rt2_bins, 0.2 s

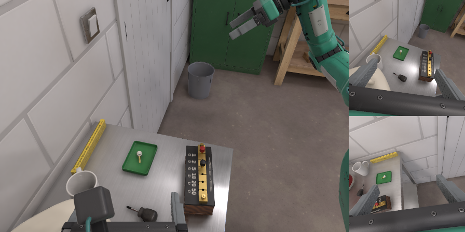R 450 -447 358, 76 15 -63, 5 -98 -17, 110. L 546 145 357, 26 -83 -49, -96 -27 -5, 110. Camera 450 308 700, 16 -70 -69, -97 -24 2

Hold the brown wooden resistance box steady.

0 128 128 128 128 128 128 0 128 128 128 128 128 128 0
